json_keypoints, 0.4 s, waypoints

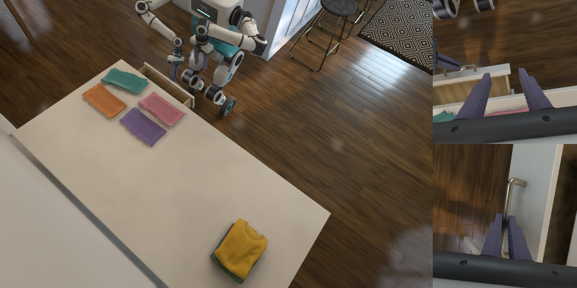R 446 -11 714, 56 24 -79, 82 -1 58, 12. L 422 211 1001, 0 0 -100, 3 100 0, 53. Base. Camera 1310 903 2128, -42 -23 -88, -62 78 9
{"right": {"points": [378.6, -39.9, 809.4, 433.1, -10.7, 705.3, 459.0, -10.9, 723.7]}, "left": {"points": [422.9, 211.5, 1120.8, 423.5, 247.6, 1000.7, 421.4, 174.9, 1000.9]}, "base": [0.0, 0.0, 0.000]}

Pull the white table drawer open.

{"right": {"points": [367.5, -38.3, 808.6, 426.1, -8.3, 707.8, 442.5, -8.6, 719.2]}, "left": {"points": [422.9, 211.7, 1120.7, 423.5, 247.8, 1000.6, 421.4, 175.1, 1000.8]}}
